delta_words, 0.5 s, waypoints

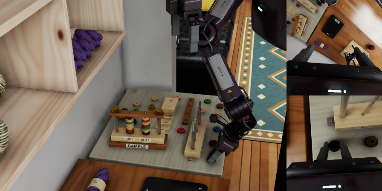R 218 993 1229, -48 87 13, 25 0 97, 30. L 91 428 1020, 0 100 0, 30 0 -95, 110. Base. Camera 1014, -2 50 86, 100 4 0

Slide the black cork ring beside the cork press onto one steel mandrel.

R left 3 up 68 away 64 tipaway 0 close 30 L away 1 tipaway 0 B500500500
